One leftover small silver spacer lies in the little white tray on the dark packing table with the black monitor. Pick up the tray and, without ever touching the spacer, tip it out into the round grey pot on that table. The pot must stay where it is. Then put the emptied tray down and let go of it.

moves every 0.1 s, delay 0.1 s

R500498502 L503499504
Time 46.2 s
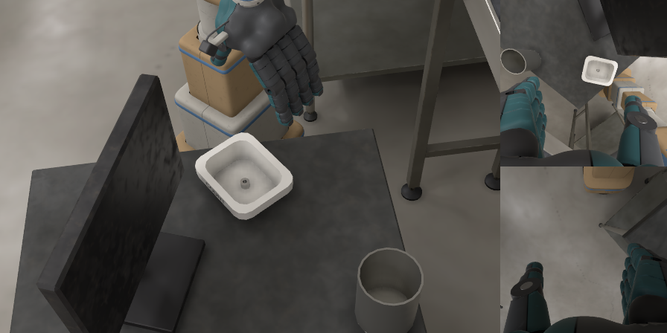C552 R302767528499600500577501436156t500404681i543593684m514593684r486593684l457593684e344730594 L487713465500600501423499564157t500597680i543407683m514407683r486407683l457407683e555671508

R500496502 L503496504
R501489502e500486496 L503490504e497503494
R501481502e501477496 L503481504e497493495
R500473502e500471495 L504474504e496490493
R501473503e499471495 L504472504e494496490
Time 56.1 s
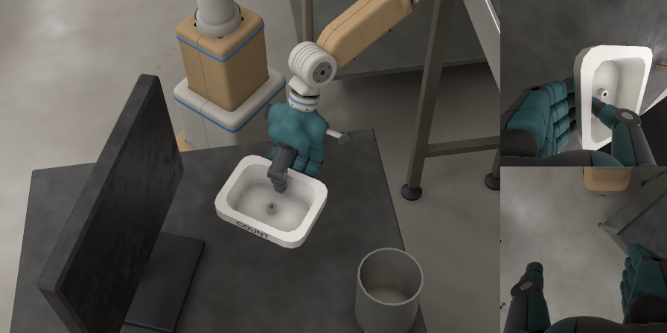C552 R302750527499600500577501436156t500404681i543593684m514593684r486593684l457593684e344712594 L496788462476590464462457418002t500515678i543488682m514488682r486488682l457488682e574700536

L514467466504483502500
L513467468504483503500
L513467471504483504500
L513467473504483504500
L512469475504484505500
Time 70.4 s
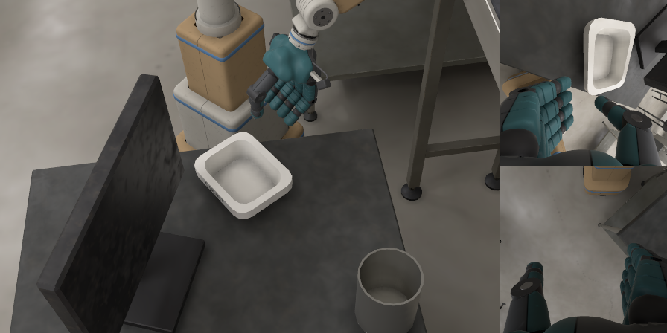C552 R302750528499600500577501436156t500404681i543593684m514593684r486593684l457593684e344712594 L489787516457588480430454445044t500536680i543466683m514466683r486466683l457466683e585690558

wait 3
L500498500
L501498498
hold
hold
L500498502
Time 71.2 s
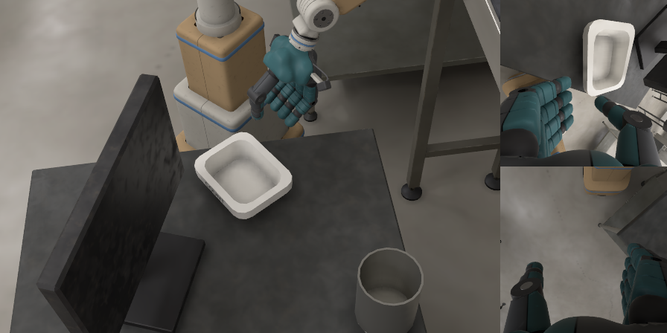C552 R302750528499600500577501436156t500404681i543593684m514593684r486593684l457593684e344712594 L489787515457588480430454445044t500536680i543466683m514466683r486466683l457466683e584689556

hold
hold
hold
hold
hold
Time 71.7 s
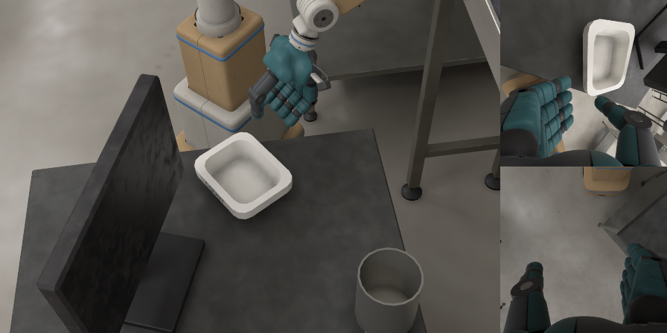C552 R302750528499600500577501436156t500404681i543593684m514593684r486593684l457593684e344712594 L489787515457588480430454445044t500536680i543466683m514466683r486466683l457466683e584689556

hold
hold
hold
hold
hold
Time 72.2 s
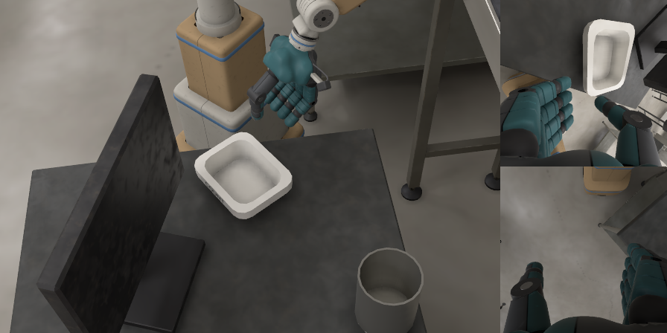C552 R302750528499600500577501436156t500404681i543593684m514593684r486593684l457593684e344712594 L489787515457588480430454445044t500536680i543466683m514466683r486466683l457466683e584689556

done
